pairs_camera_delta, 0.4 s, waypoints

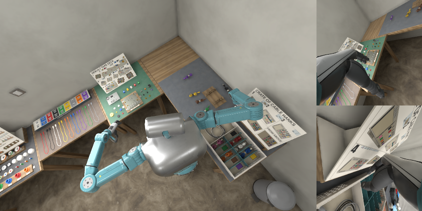R 680 73 1242, -2 69 72, 88 36 -32, 17, tips 15 25 124, 15 70 125, 7 43 74. L -332 203 1233, 17 37 91, -12 93 -35, 96, tips 15 12 123, 21 -106 124, 4 -106 125. Base. Camera 1450, -17 -37 -91

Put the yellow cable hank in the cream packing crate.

R: position x=+0 y=+0 z=+0 rotation rx=+0.1 ry=+0.0 rz=+0.0 grip=+1 thumb thumb_x=+0 thumb_y=+0 thumb_z=+0 index index_x=+0 index_y=+0 index_z=+0 middle middle_x=+0 middle_y=+0 middle_z=+0 | L: position x=+0 y=+0 z=+0 rotation rx=-0.2 ry=+0.0 rz=+0.0 | base forward=-4 left=-1 turn_left=+3.2
